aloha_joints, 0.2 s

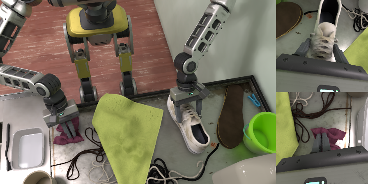R joints 51 44 -56 113 -137 80 43, 507 -159 904, 53 13 -84, 24 -97 1, 5. L joints -53 137 33 110 -116 42 84, 535 270 944, 57 7 -82, 11 -99 0, 69. Torso joints 400. Camera 795 -4 1741, -44 12 -89, 20 98 4
[-0.929, 2.385, 0.572, 1.915, -2.022, 0.730, 1.465, 0.62, 0.883, 0.759, -0.982, 1.970, -2.391, 1.394, 0.751, 0.05, 0.400]

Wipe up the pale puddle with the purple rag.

[-0.930, 2.386, 0.573, 1.913, -2.021, 0.730, 1.464, 0.54, 0.872, 0.722, -1.006, 2.024, -2.434, 1.444, 0.820, 0.06, 0.400]
